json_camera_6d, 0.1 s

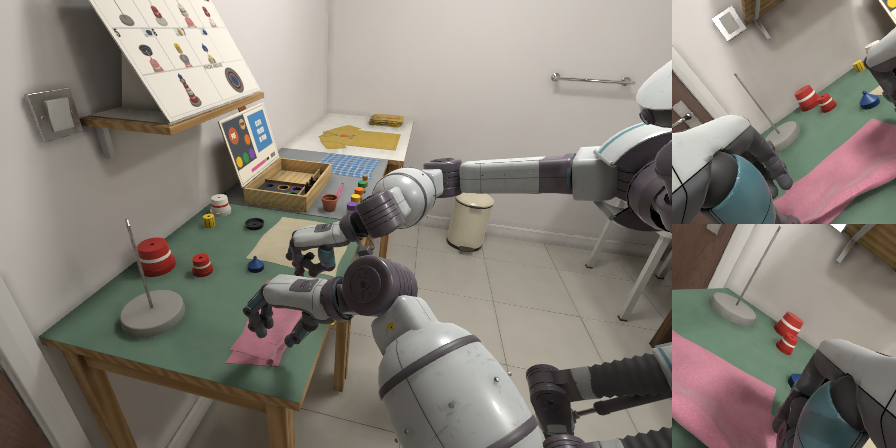R -84 122 863, -29 79 53, -93 -37 5, 0, tips 29 54 100, 26 59 153, 8 55 93. L -104 195 651, -32 77 55, 88 46 -13, 30, tips 21 -33 154, 30 -83 154, 6 -83 155. Base. Camera 1359, 3 -87 -49
{"right": {"position": [-0.084, 0.122, 0.863], "rotation": [-0.239, 0.479, -0.844, -0.927, -0.372, 0.052], "gripper": 0.000, "thumb": [0.029, 0.054, 0.100], "index": [0.026, 0.059, 0.153], "middle": [0.008, 0.055, 0.093]}, "left": {"position": [-0.104, 0.195, 0.651], "rotation": [0.353, -0.445, 0.823, 0.878, 0.463, -0.126], "gripper": 0.030, "thumb": [0.021, -0.033, 0.154], "index": [0.030, -0.083, 0.154], "middle": [0.006, -0.083, 0.155]}, "base": [0.000, 0.000, 0.000]}

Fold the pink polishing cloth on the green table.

{"right": {"position": [-0.084, 0.124, 0.864], "rotation": [-0.240, 0.479, -0.844, -0.927, -0.372, 0.052], "gripper": 0.000, "thumb": [0.030, 0.054, 0.101], "index": [0.025, 0.060, 0.153], "middle": [0.008, 0.055, 0.093]}, "left": {"position": [-0.104, 0.195, 0.651], "rotation": [0.353, -0.445, 0.823, 0.878, 0.463, -0.126], "gripper": 0.030, "thumb": [0.021, -0.033, 0.154], "index": [0.030, -0.084, 0.154], "middle": [0.006, -0.084, 0.155]}, "base": [0.000, 0.000, 0.000]}
